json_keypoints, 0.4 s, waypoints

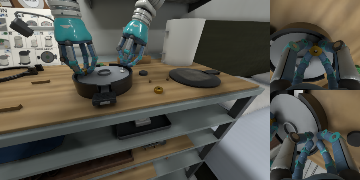R 509 31 69, -22 37 -90, -25 -92 -31, 12, tips 0 -13 123, 13 0 123, 0 13 123, -13 0 123. L 447 157 64, 0 0 -100, -9 100 0, 19, tips 0 17 123, 15 0 123, 0 -15 123, -17 0 123. Base. Head 0 32. Camera 166 0 165, 85 0 -52, 0 -100 0
{"right": {"points": [536.4, -13.2, 177.0, 513.5, 46.0, 73.8, 505.3, 16.3, 63.7], "thumb": [0.0, -13.0, 123.3], "index": [13.4, 0.0, 123.1], "middle": [0.0, 12.9, 123.2], "ring": [-12.7, 0.0, 122.9]}, "left": {"points": [447.0, 156.8, 183.8, 445.7, 176.7, 63.9, 449.0, 137.5, 63.8], "thumb": [0.0, 17.4, 123.4], "index": [15.4, 0.0, 122.9], "middle": [0.0, -15.3, 122.6], "ring": [-17.5, 0.0, 122.6]}, "base": [0.0, 0.0, 0.000], "head": [0.000, 0.550]}

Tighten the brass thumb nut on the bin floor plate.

{"right": {"points": [536.4, -13.5, 168.4, 514.8, 52.5, 67.5, 502.5, 7.9, 52.7], "thumb": [0.0, -13.0, 123.4], "index": [27.4, 0.0, 128.1], "middle": [0.0, 28.4, 128.6], "ring": [-13.0, 0.0, 123.0]}, "left": {"points": [447.5, 157.1, 181.2, 454.0, 167.5, 61.3, 442.3, 147.0, 61.2], "thumb": [0.0, 2.1, 115.3], "index": [-3.6, 1.0, 111.9], "middle": [-1.0, 2.7, 112.6], "ring": [1.9, 1.0, 112.5]}}
